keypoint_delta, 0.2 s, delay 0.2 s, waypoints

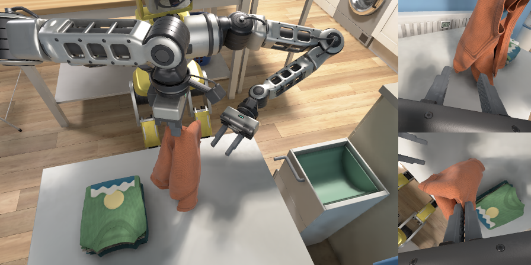R -46 424 344, 0 100 0, -15 0 -99, 4. L 72 610 425, -59 27 -76, -79 1 62, 42. Base. Camera 1439, 1 79 62, 100 -1 0

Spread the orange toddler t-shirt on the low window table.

R500500500500500505499500496 L499501501497499502504499497 B499500500
